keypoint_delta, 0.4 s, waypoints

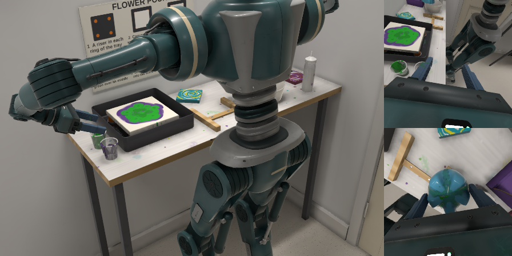R 154 621 1478, -11 99 1, 9 0 100, 97. L -291 568 1005, 77 49 40, 46 1 -89, 72. Base. Camera 758, -1 51 86, 100 3 0

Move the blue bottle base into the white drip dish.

R626533561494501507506501497 L500500500499500500500501500
